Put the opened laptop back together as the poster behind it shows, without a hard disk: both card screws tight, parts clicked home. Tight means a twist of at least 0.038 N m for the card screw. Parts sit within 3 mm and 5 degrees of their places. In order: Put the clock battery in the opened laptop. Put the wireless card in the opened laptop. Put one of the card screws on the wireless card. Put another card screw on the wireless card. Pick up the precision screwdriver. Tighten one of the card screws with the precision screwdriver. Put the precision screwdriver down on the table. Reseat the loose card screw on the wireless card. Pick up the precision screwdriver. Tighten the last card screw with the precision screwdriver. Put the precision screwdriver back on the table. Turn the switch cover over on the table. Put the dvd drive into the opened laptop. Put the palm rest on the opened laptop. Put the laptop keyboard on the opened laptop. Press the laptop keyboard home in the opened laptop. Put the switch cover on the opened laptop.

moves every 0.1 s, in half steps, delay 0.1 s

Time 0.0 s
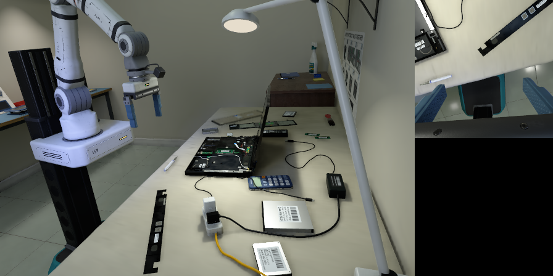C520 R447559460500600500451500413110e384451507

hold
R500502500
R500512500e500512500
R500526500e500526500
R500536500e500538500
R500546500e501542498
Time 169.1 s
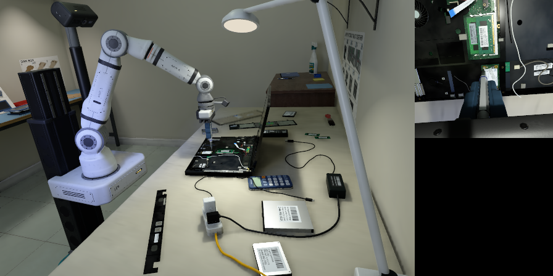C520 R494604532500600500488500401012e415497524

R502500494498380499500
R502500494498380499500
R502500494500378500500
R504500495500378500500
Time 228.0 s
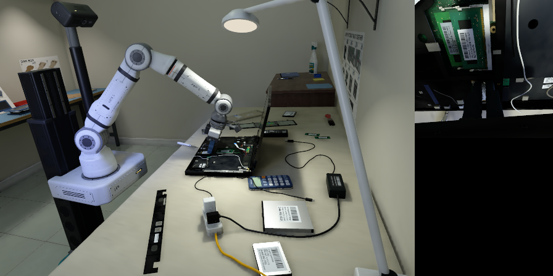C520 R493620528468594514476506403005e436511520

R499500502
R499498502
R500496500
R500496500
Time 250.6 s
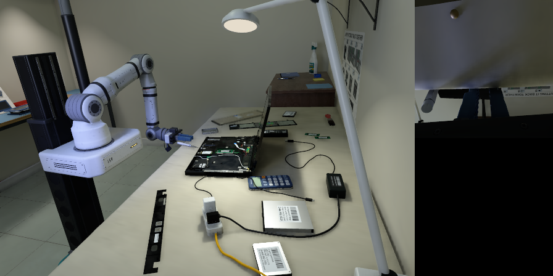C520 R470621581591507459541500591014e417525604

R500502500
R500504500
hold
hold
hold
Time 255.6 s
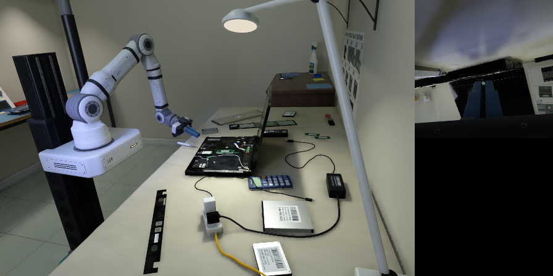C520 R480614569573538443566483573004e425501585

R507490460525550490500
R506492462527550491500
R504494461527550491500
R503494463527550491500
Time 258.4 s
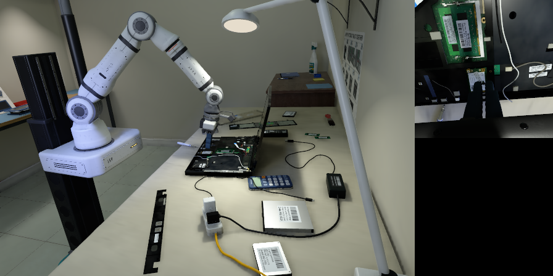C520 R491613526480598505477500403004e443485521

hold
R497504501
R495510502
R492518505
R491522507
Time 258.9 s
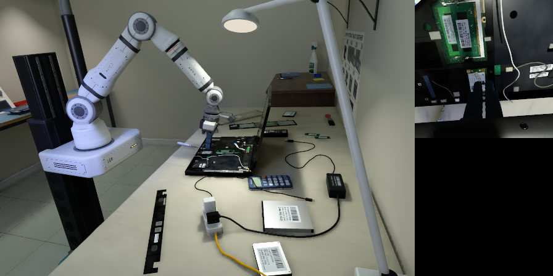C520 R491615527480598504477500403004e444486522

R493520508
R494512504
R497506503
hold
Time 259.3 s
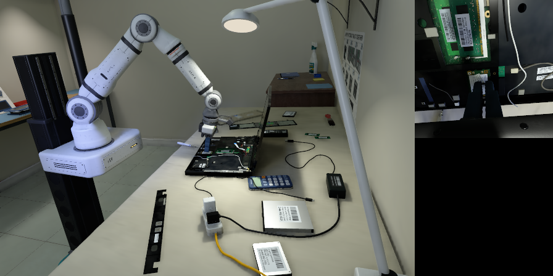C520 R490618528480598504477500403004e445487522

R500500500
hold
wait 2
R503498499
R506498496501500503500
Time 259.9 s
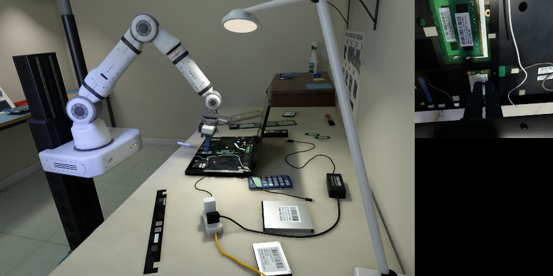C520 R489618528480598504477500403004e445487523

R508500495
R511500493501500503500
R509498493500500504500
R508500495
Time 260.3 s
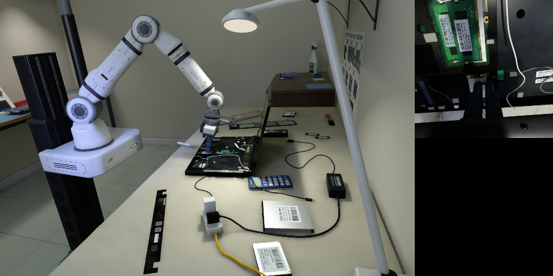C520 R491618527479598505477500403004e446488522

R506502496
hold
hold
R500500500
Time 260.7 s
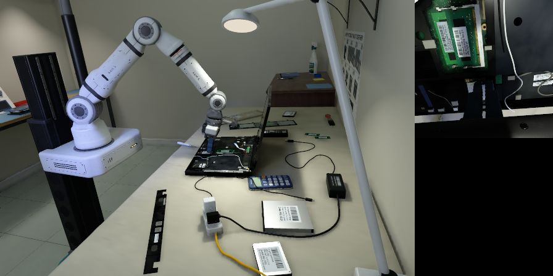C520 R492618526477597505477500403004e447490521

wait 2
R500502500
hold
R499502502
R497502501
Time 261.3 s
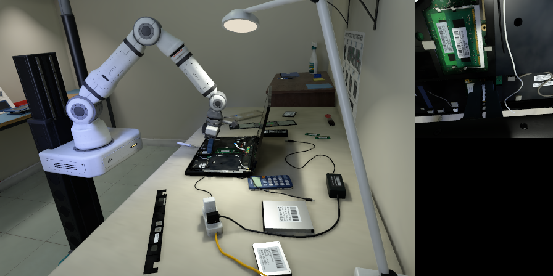C520 R492619526477597505477500403004e447490521

R498504499
hold
R500502500
hold
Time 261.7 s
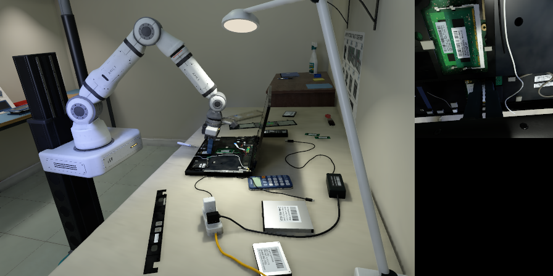C520 R492619526477597505477500403004e447490521

hold
hold
R499500502
hold
R500498500
hold
R500498500
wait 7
R500502500500500500505
hold
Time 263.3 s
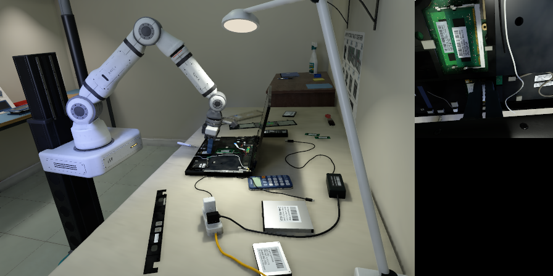C520 R492619526477597505477500403004e447490521

hold
hold
hold
hold
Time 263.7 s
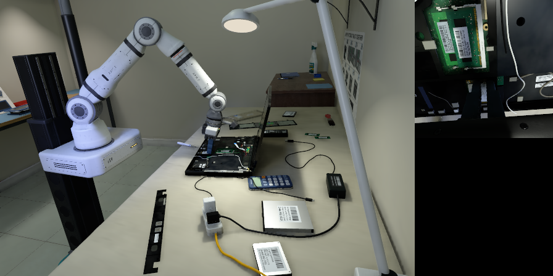C520 R492619526477597505477500403008e447490521

R498496499
R498492499
R496486500
R494480504500500500522
R490474509
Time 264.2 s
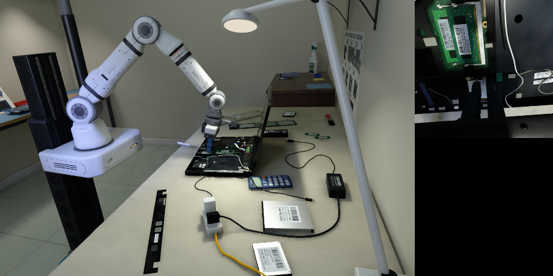C520 R492617526477597505477500403008e447489521

R486472514
R486478514
R490484509
R496492505
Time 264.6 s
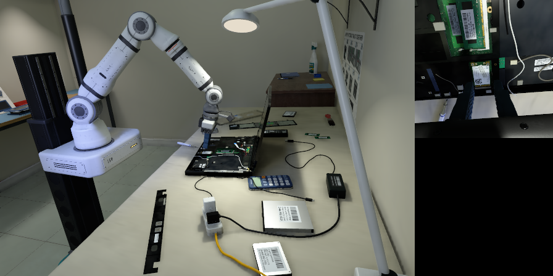C520 R489612529477597505477500403030e443485523

hold
hold
hold
R495498502497494503496
R492498505492488505500
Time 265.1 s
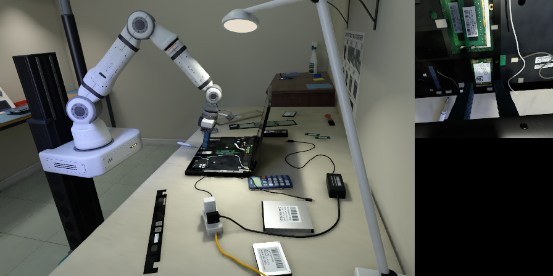C520 R489612529477597505478500403030e442484523

R485496511482476508500
R480496514474464512500
R475494516466456515500
R475494516463452518500
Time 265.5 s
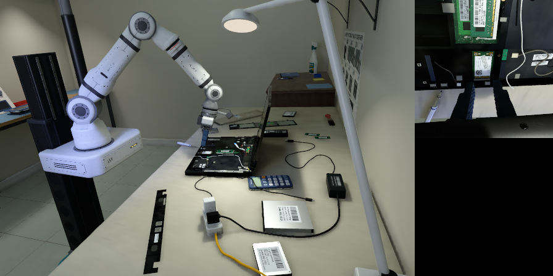C520 R486611531472595489494487401026e442485529

R477494517463450518500
R478494518461448517500
R478492518461448519500
R480494520461448519500
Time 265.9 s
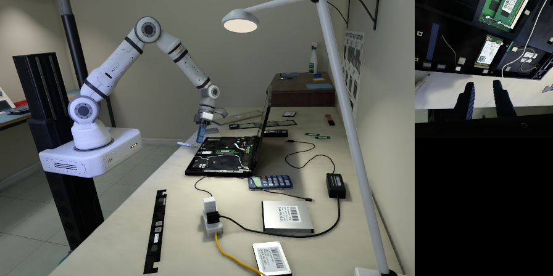C520 R481610535471584453533463413026e443489543

R482494519463448518500
R481494521463448518500
R483494521463450518500
R485494522463450518500
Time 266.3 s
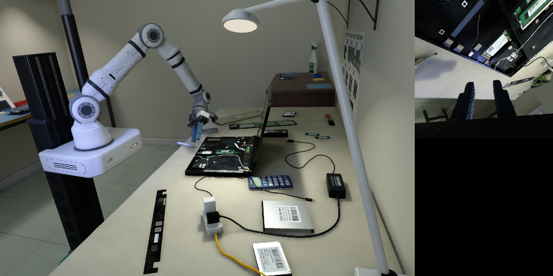C520 R477608539485563424567450446026e441494558

R485496522463450518500
R484496526461450517500
R485498529461448517500
R487500529461446519500
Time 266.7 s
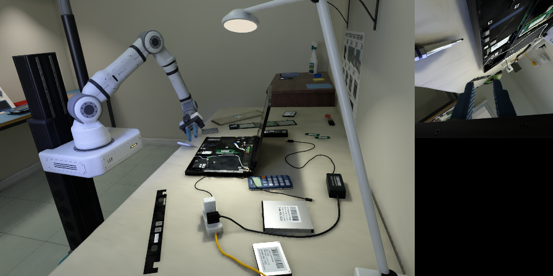C520 R474607544510538408587451489026e437501572

R488502532461446519500
R487506536461446519500
R486510537461446517500
R486514537461446517500
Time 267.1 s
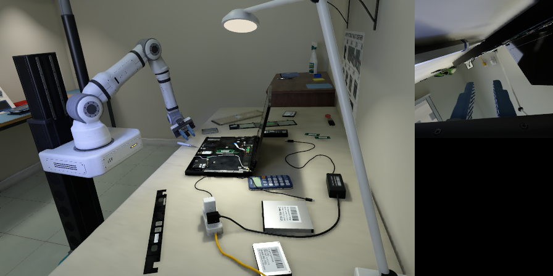C520 R471608551543515411587468537026e431509586

R484524537463450518500
R485534535468456516500
R488542527477468510500
R491544518487482506500
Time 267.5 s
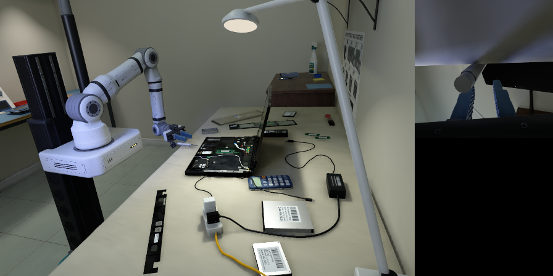C520 R468614560574501433567495574026e424522599

R495536509495492502500
R499526504
R499516502
R500508500
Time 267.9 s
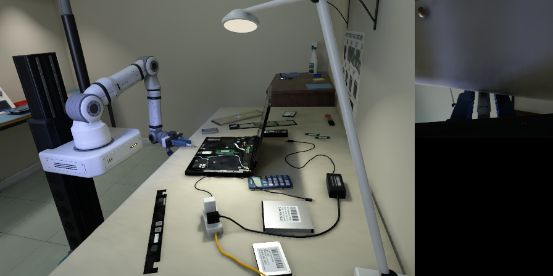C520 R467621562578499437563500578026e424528602

hold
R500504500499500502500
hold
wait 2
R500502500499500502474
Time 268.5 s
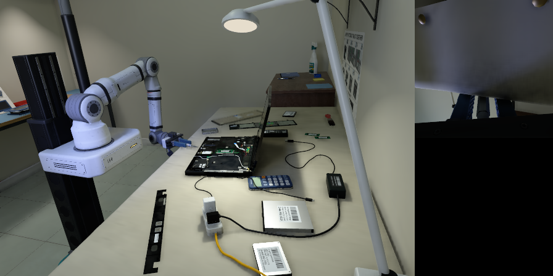C520 R467621562578500437563499578026e424529602

hold
hold
hold
hold
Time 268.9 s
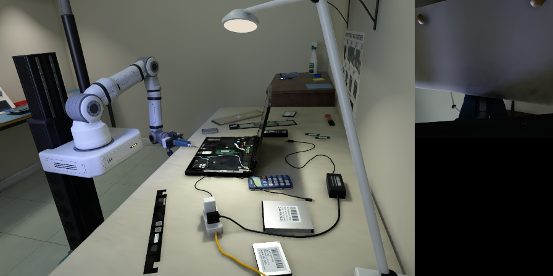C520 R467621562578500437563499578012e424529602

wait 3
R499494497
R500486496
R500466494497504501500
R504450491495508507500
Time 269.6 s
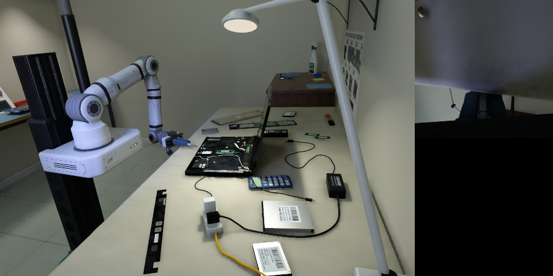C520 R467619562578500437563500578012e424527601

R508438484494518517500
R511434476490528526500
R513438471488538536500
R513446466489542545500
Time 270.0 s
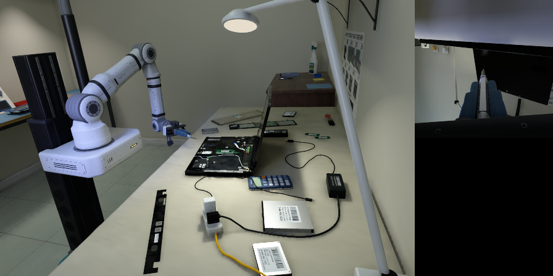C520 R469605557563509423575519563012e425508591

R513454464495542554500
R513462466500540556500
R514468469509536557500
R514472469514532559500
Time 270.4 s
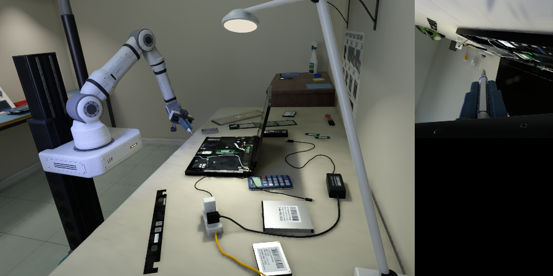C520 R471597550534525409578547542012e427497580

R514476469519528556500
R515480471525524552500
R517484472535518549500
R519486471542514548500
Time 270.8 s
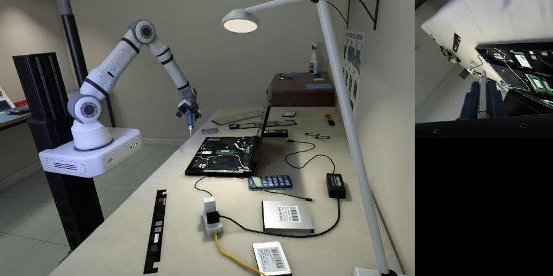C520 R474592544501548412562569538012e431489566

R521488472550510544500
R525490473555504540500
R527494474560498529500
R528498472561492519500
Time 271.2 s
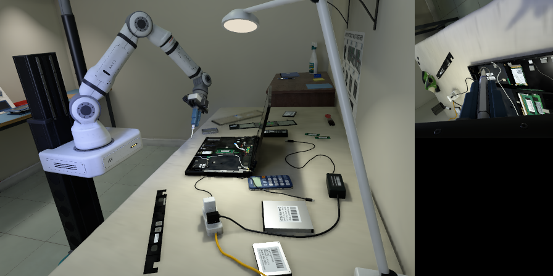C520 R479590538478574436542566562012e433482550

R531502473561488508500
R536506473560484499500
R538512472556478489500
R541518471550476480500
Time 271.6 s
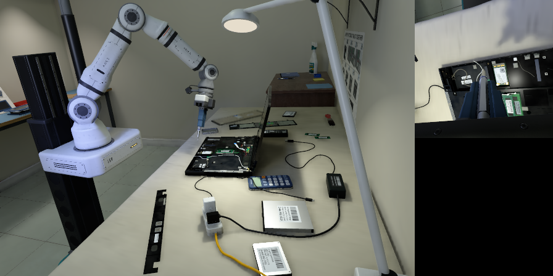C520 R486591532479594472532534588012e431476535

R538528472541478475500
R533534474531480475500
R524532481518486481500
R516524487509492488500
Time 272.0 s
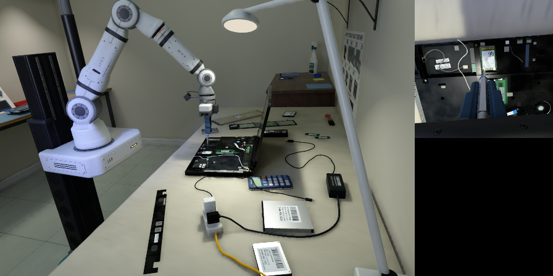C520 R494597526497600497521503598012e429474524

R507514494
hold
hold
hold
R500502500
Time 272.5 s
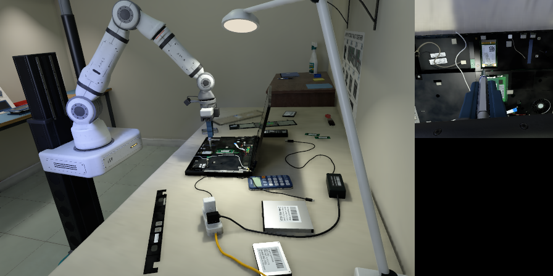C520 R496600525501600499519500598012e431475522

R499506502
R497510501
R498512499
R498512499
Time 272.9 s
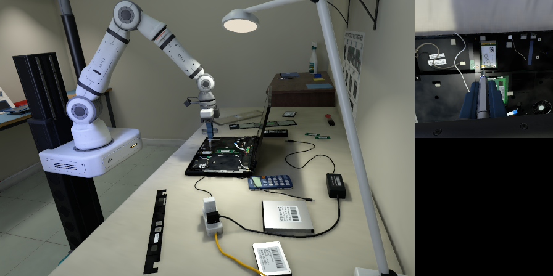C520 R495602525501600499519501598012e431475523

R500512500
R500508500
R500504500
hold
